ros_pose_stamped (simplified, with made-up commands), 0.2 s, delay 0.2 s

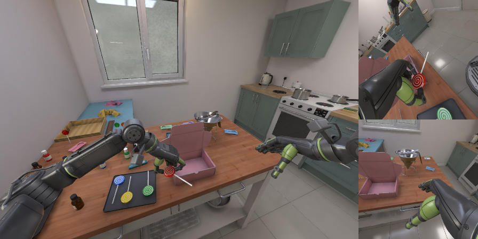R 449 -272 193, 4 50 -87, 100 -8 0, 96, tips 15 -12 123, 21 106 124, 4 106 125, -13 107 122, -28 104 102. L 445 67 106, 0 0 -100, -24 97 0, 25, tips 17 -19 107, 16 -74 107, 6 -45 62, -10 -43 56, -22 -42 51. Base. Camera 112 5 519, 88 6 -47, 7 -100 0
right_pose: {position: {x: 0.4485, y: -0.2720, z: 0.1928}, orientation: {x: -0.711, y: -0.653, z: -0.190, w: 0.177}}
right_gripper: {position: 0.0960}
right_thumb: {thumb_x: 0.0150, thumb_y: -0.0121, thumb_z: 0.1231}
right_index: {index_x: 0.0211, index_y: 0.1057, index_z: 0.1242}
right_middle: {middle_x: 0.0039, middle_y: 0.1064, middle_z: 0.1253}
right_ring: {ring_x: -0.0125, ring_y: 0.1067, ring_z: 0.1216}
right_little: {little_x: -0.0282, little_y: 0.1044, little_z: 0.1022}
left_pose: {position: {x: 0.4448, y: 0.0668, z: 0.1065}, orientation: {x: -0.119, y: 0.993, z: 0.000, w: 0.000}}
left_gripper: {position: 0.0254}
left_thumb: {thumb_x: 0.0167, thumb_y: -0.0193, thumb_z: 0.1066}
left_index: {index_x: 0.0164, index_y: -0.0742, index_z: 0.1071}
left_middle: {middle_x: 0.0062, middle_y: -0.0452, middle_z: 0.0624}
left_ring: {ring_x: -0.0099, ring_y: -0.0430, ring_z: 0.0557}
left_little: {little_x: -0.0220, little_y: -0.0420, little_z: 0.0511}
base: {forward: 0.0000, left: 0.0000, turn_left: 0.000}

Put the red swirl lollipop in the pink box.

right_pose: {position: {x: 0.4488, y: -0.2721, z: 0.1926}, orientation: {x: -0.711, y: -0.653, z: -0.190, w: 0.177}}
right_thumb: {thumb_x: 0.0149, thumb_y: -0.0120, thumb_z: 0.1231}
right_index: {index_x: 0.0211, index_y: 0.1056, index_z: 0.1243}
right_ring: {ring_x: -0.0126, ring_y: 0.1067, ring_z: 0.1216}
right_little: {little_x: -0.0282, little_y: 0.1043, little_z: 0.1022}
left_pose: {position: {x: 0.4869, y: 0.0160, z: 0.1020}, orientation: {x: -0.267, y: 0.964, z: 0.000, w: 0.000}}
left_gripper: {position: 0.0098}
left_thumb: {thumb_x: 0.0170, thumb_y: -0.0283, thumb_z: 0.1046}
left_index: {index_x: 0.0174, index_y: -0.0646, index_z: 0.1043}
left_middle: {middle_x: 0.0061, middle_y: -0.0452, middle_z: 0.0624}
left_ring: {ring_x: -0.0102, ring_y: -0.0425, ring_z: 0.0558}
left_little: {little_x: -0.0213, little_y: -0.0412, little_z: 0.0509}
